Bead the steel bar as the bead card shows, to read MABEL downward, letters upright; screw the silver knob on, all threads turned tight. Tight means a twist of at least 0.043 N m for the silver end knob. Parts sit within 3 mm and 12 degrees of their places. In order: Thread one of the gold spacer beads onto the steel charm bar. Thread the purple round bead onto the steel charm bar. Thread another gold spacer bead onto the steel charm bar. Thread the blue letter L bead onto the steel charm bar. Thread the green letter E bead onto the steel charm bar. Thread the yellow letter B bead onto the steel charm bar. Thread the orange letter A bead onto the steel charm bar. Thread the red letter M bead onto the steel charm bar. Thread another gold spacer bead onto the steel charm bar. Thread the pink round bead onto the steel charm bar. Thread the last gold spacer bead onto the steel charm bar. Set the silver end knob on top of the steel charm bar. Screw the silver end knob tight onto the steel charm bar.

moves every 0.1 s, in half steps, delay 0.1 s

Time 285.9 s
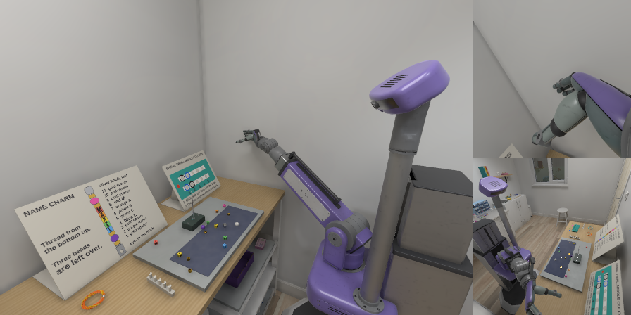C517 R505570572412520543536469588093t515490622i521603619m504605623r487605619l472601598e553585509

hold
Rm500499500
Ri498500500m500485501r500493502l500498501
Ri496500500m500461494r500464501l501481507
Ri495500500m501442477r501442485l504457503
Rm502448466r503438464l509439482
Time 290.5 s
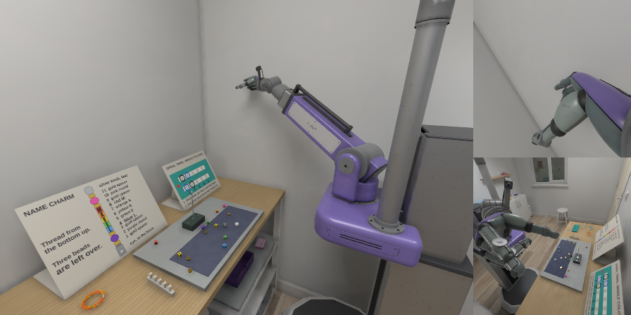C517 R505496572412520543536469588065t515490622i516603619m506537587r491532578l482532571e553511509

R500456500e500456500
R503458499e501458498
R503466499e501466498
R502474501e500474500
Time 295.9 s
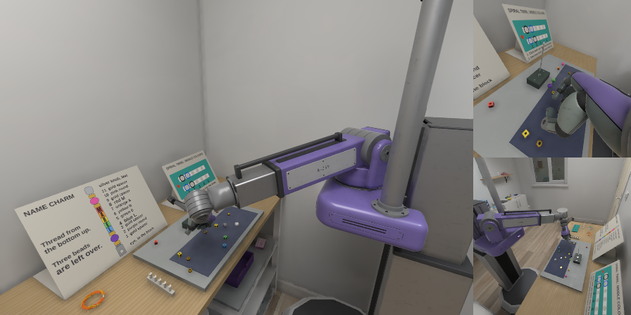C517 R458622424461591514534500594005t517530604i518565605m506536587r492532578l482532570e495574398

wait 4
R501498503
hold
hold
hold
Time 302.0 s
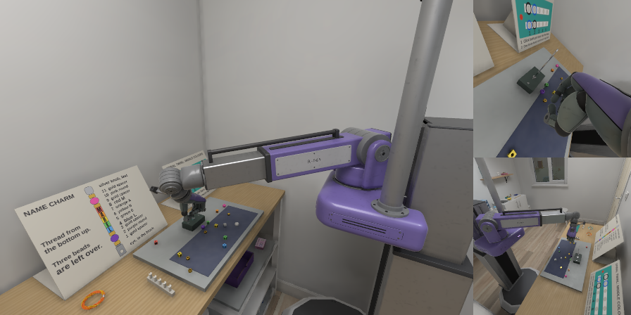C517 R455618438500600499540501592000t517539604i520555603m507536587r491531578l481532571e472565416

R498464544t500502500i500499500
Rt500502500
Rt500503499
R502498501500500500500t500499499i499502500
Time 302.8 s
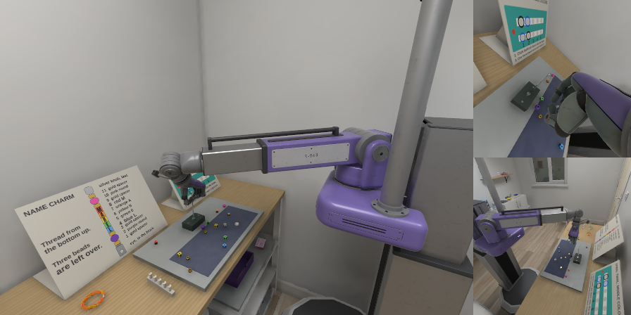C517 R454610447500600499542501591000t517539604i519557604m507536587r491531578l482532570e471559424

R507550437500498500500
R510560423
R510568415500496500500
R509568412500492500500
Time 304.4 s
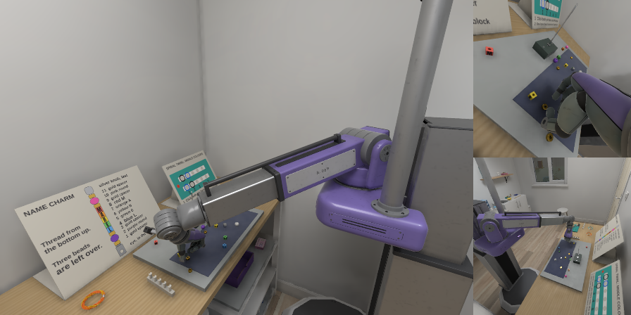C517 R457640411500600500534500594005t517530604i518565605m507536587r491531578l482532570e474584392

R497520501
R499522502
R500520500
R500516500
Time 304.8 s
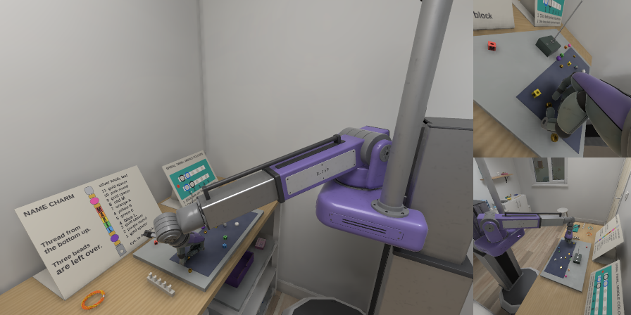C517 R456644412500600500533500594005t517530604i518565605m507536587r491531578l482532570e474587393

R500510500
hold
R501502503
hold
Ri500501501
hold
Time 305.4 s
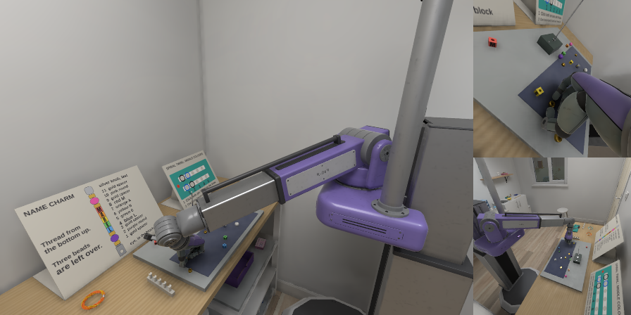C517 R456646412500600500533500594005t517530604i518564604m507536587r491531578l482532570e473589393

hold
Rt500503500i500498500
Rt500505500i500496500
hold
Ri500496500
Rt500502500i500496500
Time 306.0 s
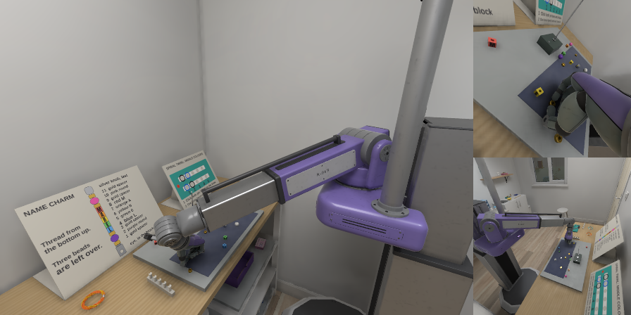C517 R456646412500600500533500594000t517534604i518562604m507536587r491531578l482532570e473589393

Rt500502500
Rt500498500i500499500
Rm500500498r500500498l501500499
Rr500500497
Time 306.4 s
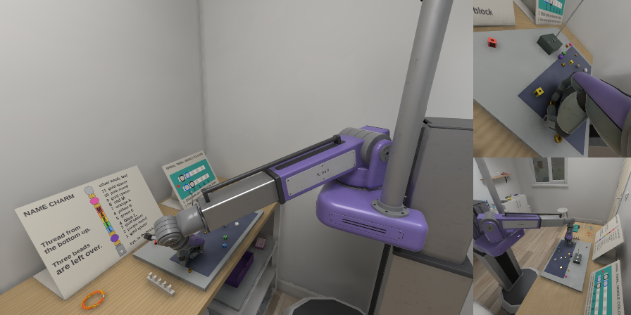C517 R456646412500600500533500594000t517535604i519561604m507536587r491531578l482532570e473589393

Rt500501500i500498500m500499497l501500498
hold
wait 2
R502490501r500499499
R501478504
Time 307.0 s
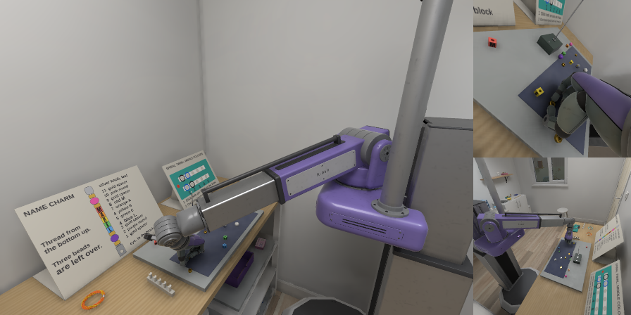C517 R456646412500600500533500594000t517534604i519560604m507535584r491531576l482532568e473589393

R501460515500502500500
R500446530t500501499l501500500
R499434552500504500500i500498499
R497424571500506500500
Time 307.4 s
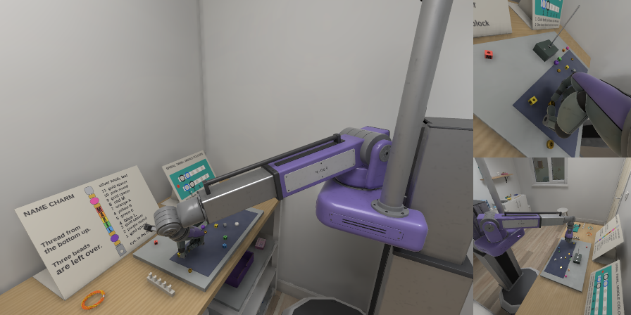C517 R456638415500600500534500594000t517535604i519560605m507535584r491530576l482532568e474584395

R496420585500508500500
R496420592500508500500
R496418596502508501500
R495420595502508501500
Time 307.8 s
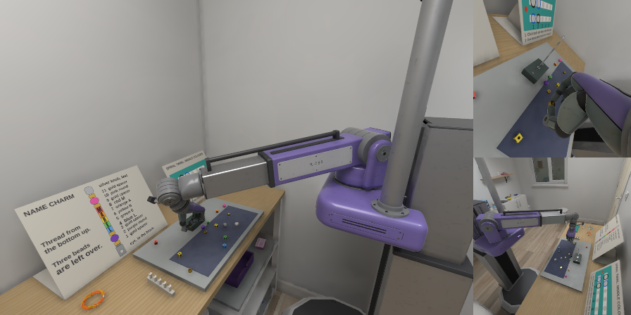C517 R455623431500600499538501592000t517535604i519559604m507535584r491530576l482532568e472571408

R493422593502508501500
R491424592502508501500
R492434584502506501500
R492446578502506501500
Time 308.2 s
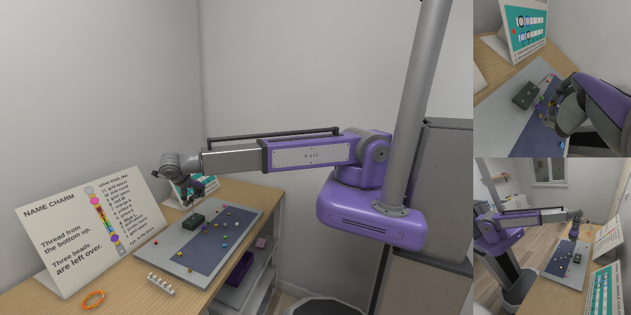C517 R453609449500600499543501590000t517535604i519559604m507535584r491530576l482532568e470558424

R494464568
R495478558
R496490541500502500500
R498498529
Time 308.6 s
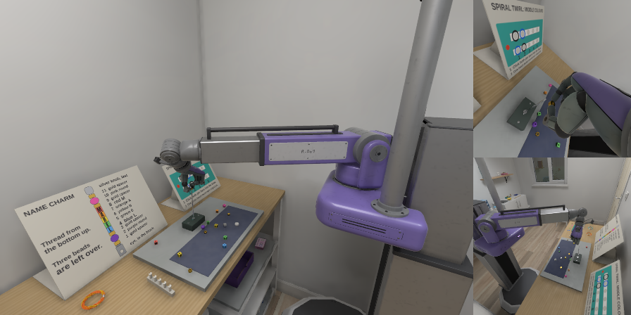C517 R452603460500600500545500589000t517535604i519559604m507535584r491530576l482532568e468552435

R501502515
hold
hold
hold
hold
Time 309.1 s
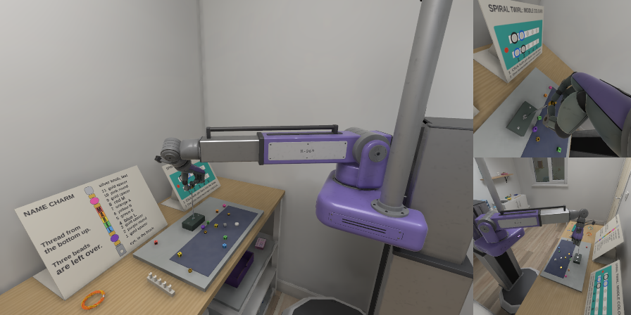C517 R452603464500600500546500589000t517535604i519559604m507535584r491530576l482532568e468552438

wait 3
R503506503
R503512503
R501516503
R501512503
R501510503
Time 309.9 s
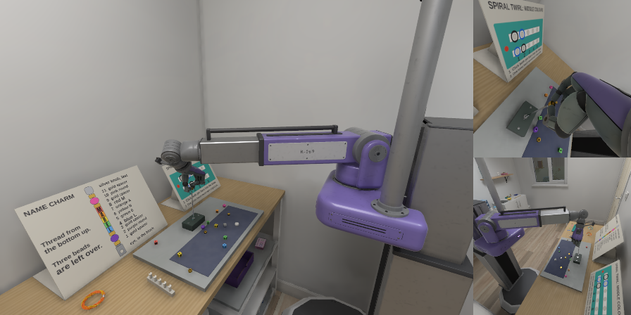C517 R452605464500600500546500589000t517535604i519559604m507535584r491530576l482532568e468554439

R501508503
R502508501
R502510501502500501500
R504514501503500503500
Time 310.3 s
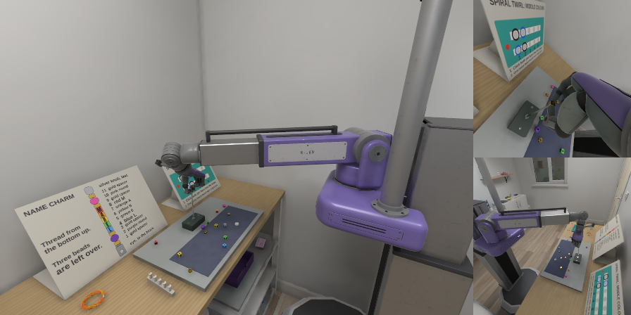C517 R451607465500600500546500589000t517535604i519559604m507535584r491530576l482532568e467555439

R504516501505500510500
R504522499509500518500
R504530499511500523500
R503540499515500529500
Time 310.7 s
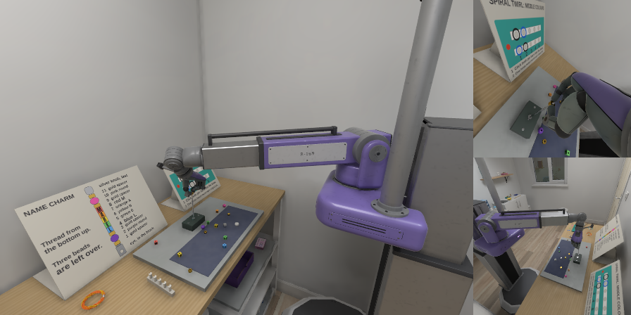C517 R451610465494600503546500589000t517535604i519559604m507535584r491530576l482532568e470559437

R502544501518500534500
R504550499516500533500
R504556499513498530500
R504566499508498520500
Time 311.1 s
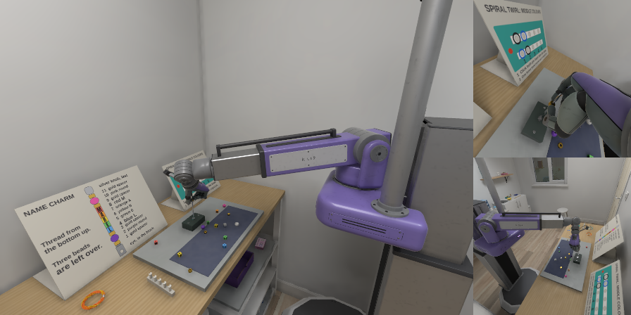C517 R451618465477597513546499589000t517535604i519559604m507535584r491530576l482532568e479568433

R502572501504500508500
R502568501
R502558501
R502540501
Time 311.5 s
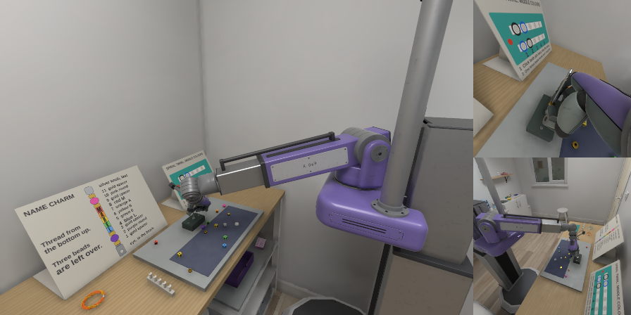C517 R451632465467593517546500589000t517535604i519559604m507535584r491530576l482532568e482581432

R504526501i500499499
R501512503
Rt500499500i500501500l500500501
Rl501500500
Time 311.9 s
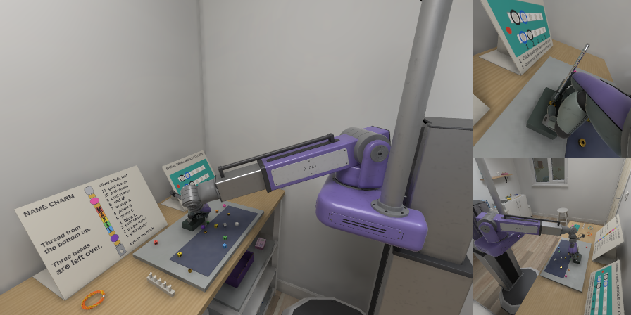C517 R451639465467593517546500589000t517535604i519559604m507535584r491530576l482532568e482586432

Rt500498500l501500500
Ri500501501l501500500
Rt500496500i499503501
Rt500494501i499507501m500500501r500500501l500500501
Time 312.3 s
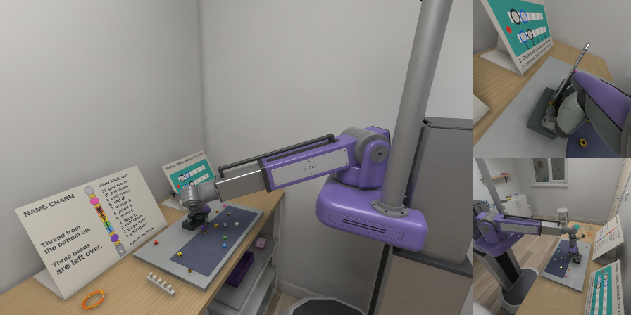C517 R451639465467593517546500589000t517533604i519560604m507535584r491530576l482532568e482586432

Rm500501502r500501502l500501502
Rt500497500
Rm500501502l500501502
hold
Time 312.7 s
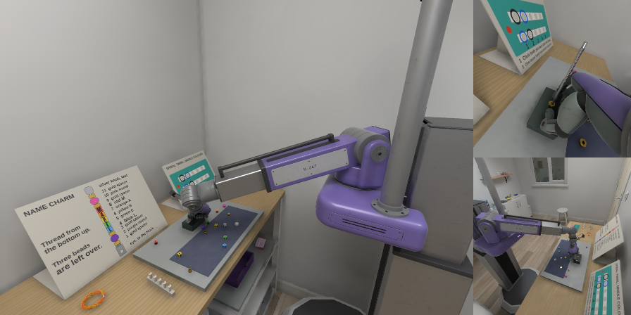C517 R451639465467593517546500589009t517527605i518567605m507536585r491531577l482532569e482586432

hold
Rl501500501
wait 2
R511494491500506500500
R524490479500514500500
R540488465499526497500
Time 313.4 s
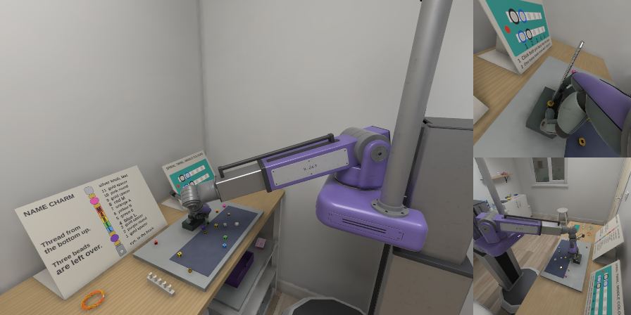C517 R452638464467593518548500588009t517527604i518567605m507536586r491531578l482532570e482586432

R550492460497534497500
R550500460496536494500
R546506465496532494500
R534510474498524495500
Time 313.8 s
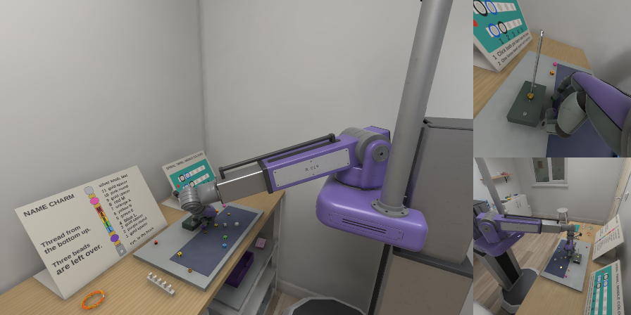C517 R460637458473594522563500578009t517527604i518567605m507536586r491531578l482532570e483585426

R523512483497516497500
R511508493
R504504499
hold
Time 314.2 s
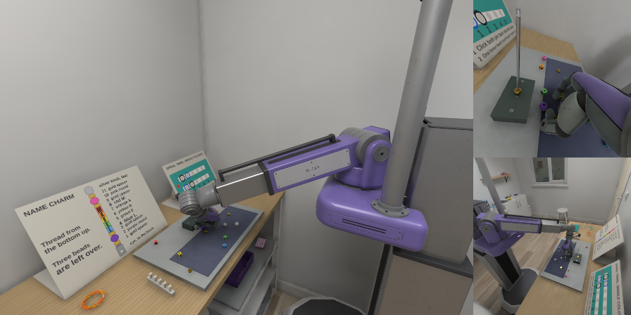C517 R464640454477594524572500570009t517527604i518567605m507536586r491531578l482532570e482586423

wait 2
R499504504
R493512508
R490520511
R490522511
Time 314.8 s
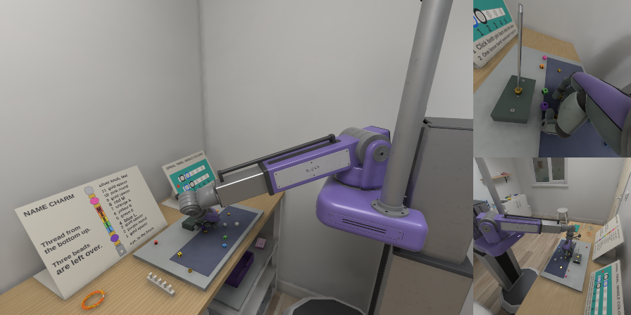C517 R464641454478595523572500570009t517527604i518567605m507536586r491531578l482532570e482587424

R492518510
R495514507
R499510504
R499506502
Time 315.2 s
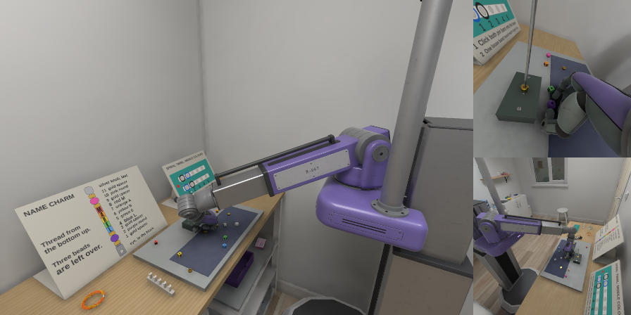C517 R462645456478595523572500570009t517527604i518567605m507536586r491531578l482532570e480591425

hold
R502500501
Rt500504500i500496499
Rt500505500i500495499
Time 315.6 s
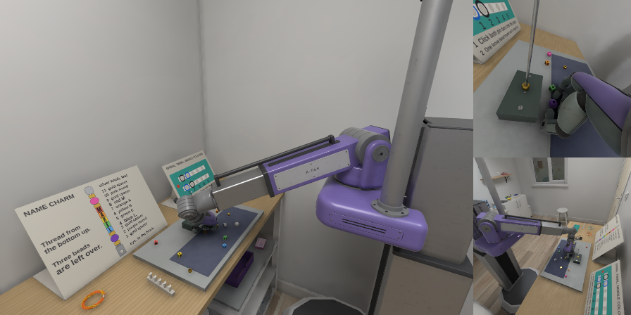C517 R462646456478595523572500570009t517527604i518567605m507536586r491531578l482532570e479592425

hold
Rt500503500i501495499
Ri501495499
Rt500498500i500499500
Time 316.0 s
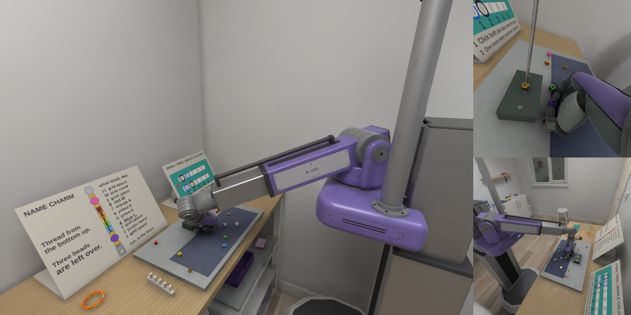C517 R462646456478595523572500570002t517532604i518562604m507536586r491531578l482532570e479592425

Rt501499499m500499498r500499498l501500499
Rm500499497r500499496l501500498
Rt500503499i500498499m500499496l501499497
Rt500502500r500499496
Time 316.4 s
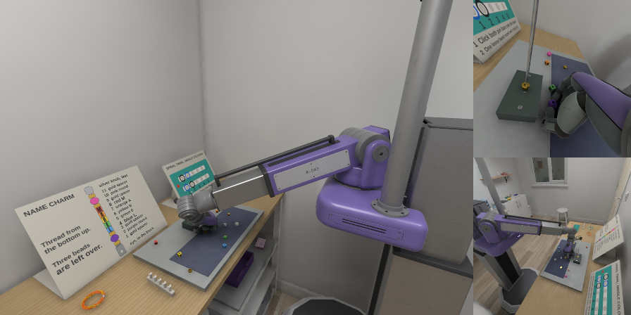C517 R462646456478595523572500570003t518531604i518562605m507535584r491531576l482532568e479592425

Rm500499498
Rl501500499
Rr500500498
R502496501m500500499
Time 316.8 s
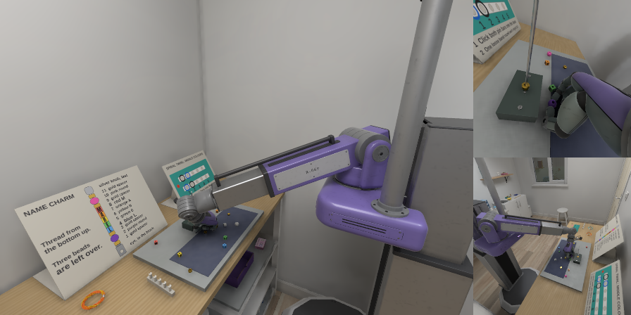C517 R462646456478595523572500570001t518532604i518561604m507534582r492530574l482531566e479592425

R502486501
R499474502
R499454502
R499436504
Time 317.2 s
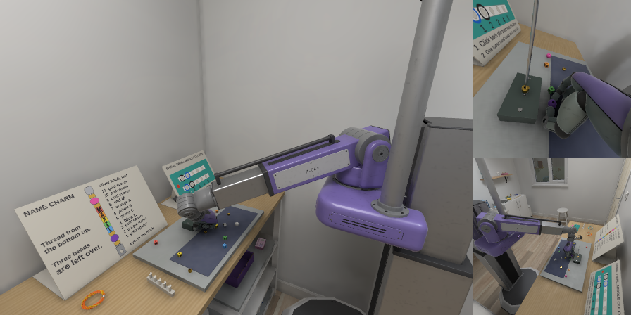C517 R462643456478595523572500570001t518532604i518561604m507534581r492530573l482531566e480590425

R496414505500494500500
R490400509500488500500
R489392513500480500500
R485394518500474500500
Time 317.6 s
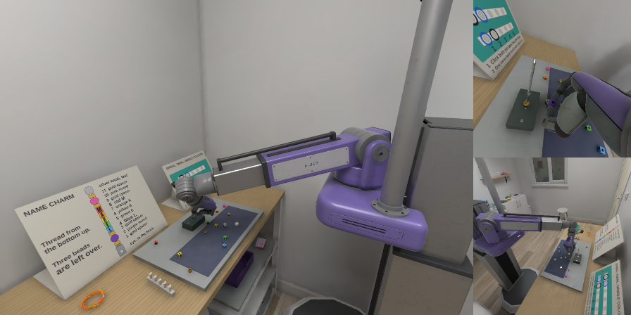C517 R460626457477595522568500573001t518532604i518561604m507534581r492530573l482531566e480577426

R485404520502470501500
R482416521502472501500
R483434519502474501500
R483450519500480500500
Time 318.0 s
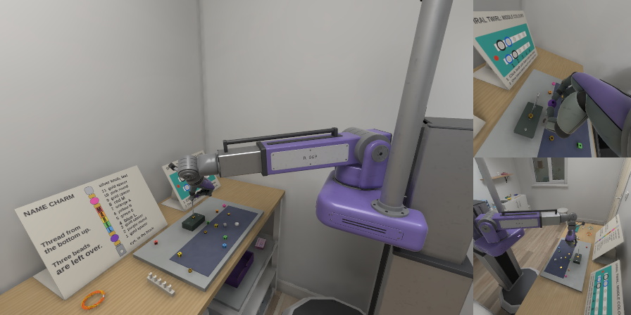C517 R457609460473595517554500584001t518532604i518561604m507534581r492530573l482531566e483562428

R483470518499486502500
R486484516501492503500
R490494509
hold
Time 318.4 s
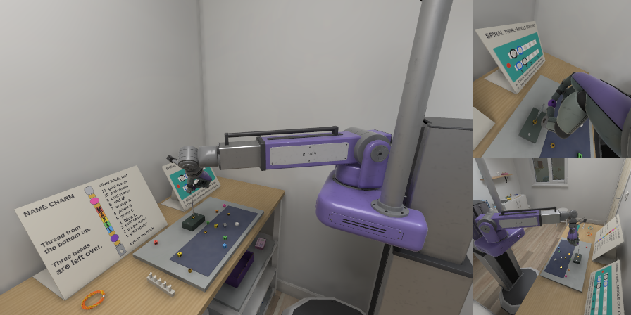C517 R453604463471595515546500589001t518532604i518561604m507534581r492530573l482531566e483556431

R502498501500500500500
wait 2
R498502506499500502500
R493504508497500501500
R490506509497500501500
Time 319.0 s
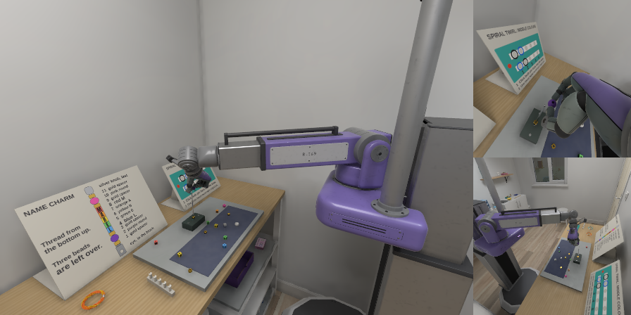C517 R453604464471595515546500589001t518532604i518561604m507534581r492530573l482531566e483556432

R492506506497500501500
R496506505
R499506502497500501500
R501506503
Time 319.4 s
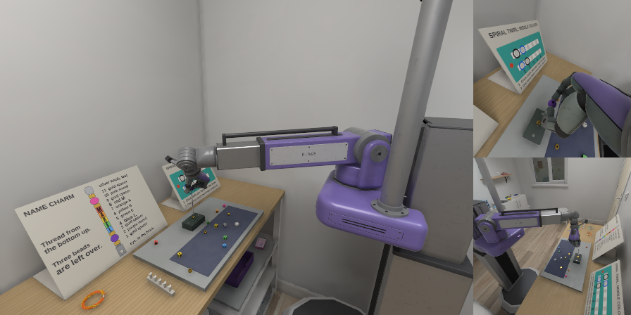C517 R451605465470595514546501589001t518532604i518561604m507534581r492530573l482531566e481557433

R502508501
R502510501
R502512501
R502516501
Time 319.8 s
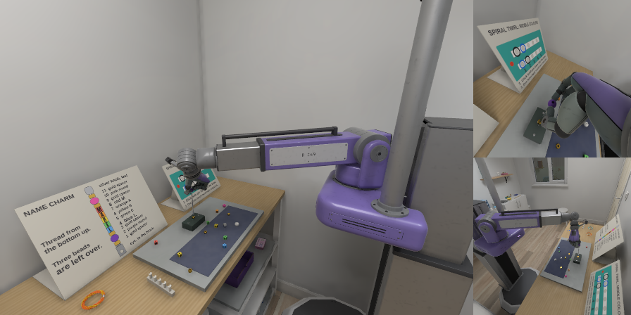C517 R451607465470595513546502589001t518532604i518561604m507534581r492530573l482531566e481558434

R502524501
R502538501
R502552501
R504568501
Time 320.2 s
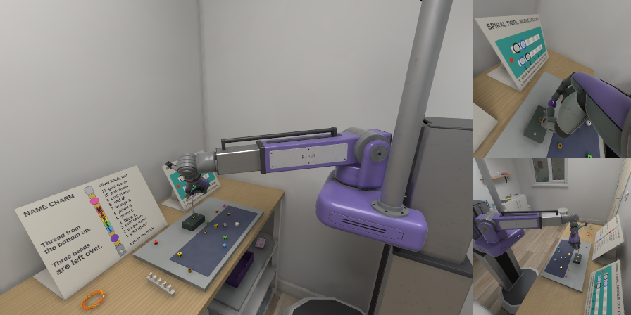C517 R451612465470595513546502589001t518532604i518561604m507534581r492530573l482531566e481562433

R502574501
R502574501
R502566501
R504556501
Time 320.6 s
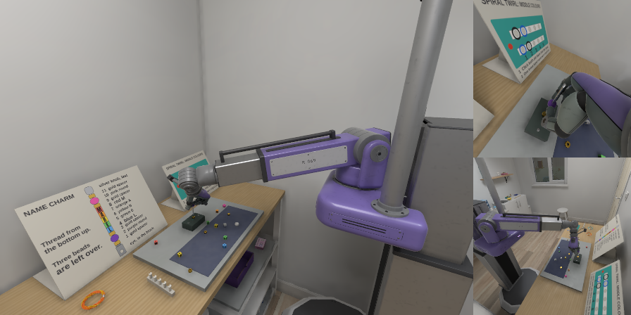C517 R451626465470595513546502589001t518532604i518561604m507534581r492530573l482531566e481574433

R502544501
R504532501
R502518501
R502508501i500499500r500500499
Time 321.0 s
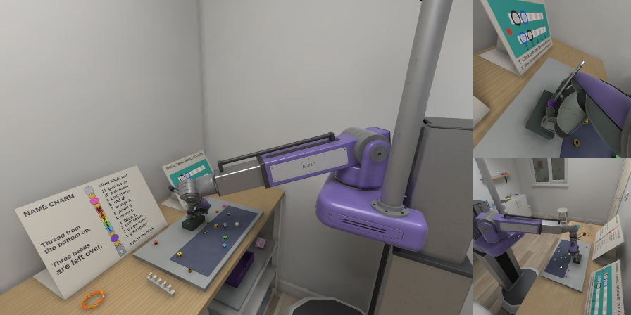C517 R451635465470595513546502589001t518532604i518561604m507534581r492530573l482531566e481582433

Rt500499500i500501500r500500501l500500501
Rr499500500l499500500
Rt500498500i500501500r500500499l501500500
Ri500501500r500500499l501500500
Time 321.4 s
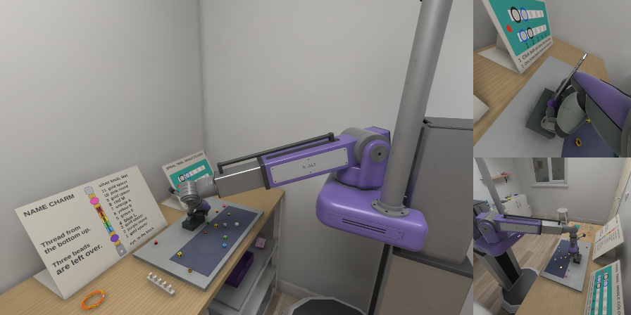C517 R451637465470595513546502589002t518531604i518562605m507534581r492530574l482531566e481583433

Rt500497500i499503500l501500500
Rt500494500i499508501m500500502r500500501l500500502
Rt499495500m500501503r500501503l500501502
Rt499497500l500501502
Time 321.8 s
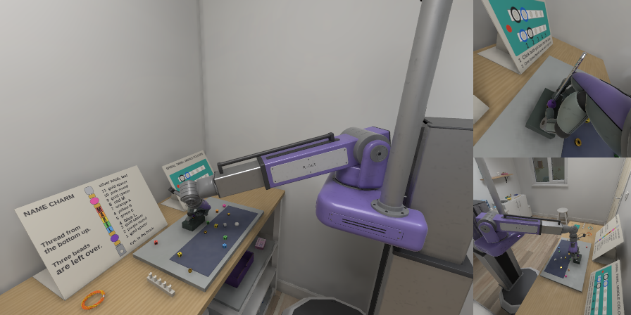C517 R451637465470595513546502589007t518528604i518566605m507534581r492530574l482531566e481583433

Rm499501503r500501503l500501502
Rm499501503l500501502
Rl500501503
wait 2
R509500493499500497500
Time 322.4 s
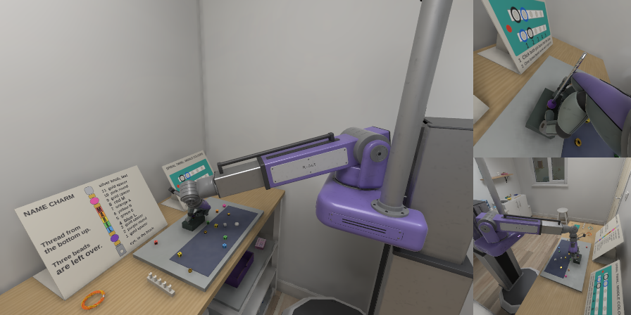C517 R451637465470595513546502589014t517525604i517571606m506536586r492531578l482533570e481583433

R519500483498500495500
R528502467496500488500
R536502457493500483500
R542506451490502475500
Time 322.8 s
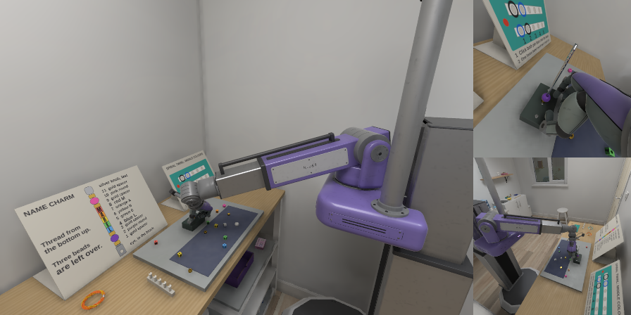C517 R455637460475596511546502589014t517525604i517571606m506536586r492531578l482533570e482583431

R547508451486502472500t500502500i500498500
R543510456486502472500t500505500i500495500
R537508466488502475500t500502499i500498499m500500499r500500498l501500499
R529508478490502480500i500499500m500500501r499500500l500500501
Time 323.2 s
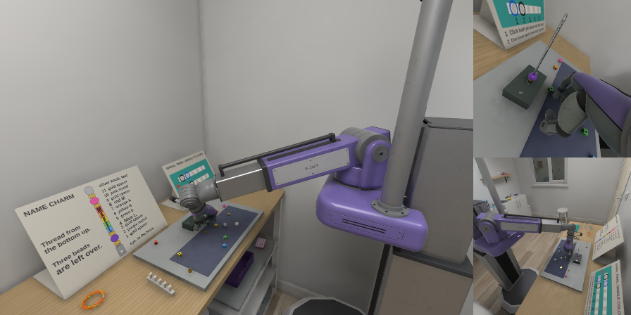C517 R463639451492600504547500588010t517527604i518568606m506536586r492531578l482533570e482583426

R520506486494500487500t500502500i500498500l500500501
R511504493496500492500t500499500i500497499m500500499r500500499l501500500
R505500498t500500501i500499499m500501500r500500499l501500500
Rt500499500i500499499
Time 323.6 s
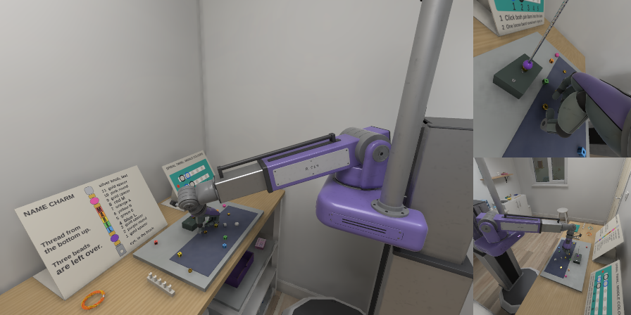C517 R467640448500600500548500588008t517528604i518566605m506536586r491532578l482532570e481584425

Rt500501500i500498500m500500499r500499498l500500499
Ri500499500m500500501r500499500l500500501
R501502503l500500501
R501508503t501502500r500500501
R499516502
R499520502
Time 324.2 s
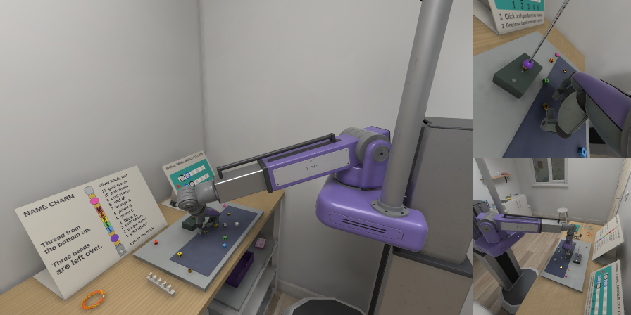C517 R467641448500600500548500588007t517529604i518565605m506536587r491531578l481532570e481584425

R499520502
R502518501
R502514501
R502508501
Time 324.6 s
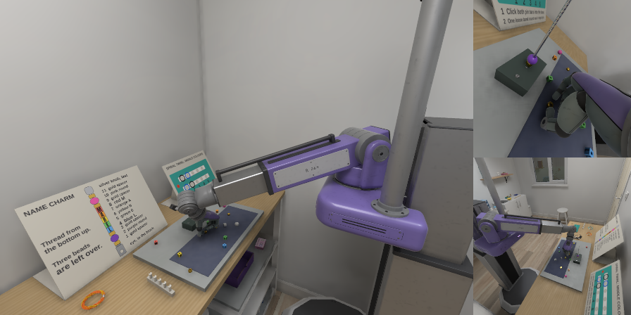C517 R466645448500600500548500588006t518530604i518565605m506536587r491531579l481532571e480588425

hold
R500502500
hold
Ri500501501
hold
Rt500501500i500499501
Rt499504500i500496500
Rt499505500
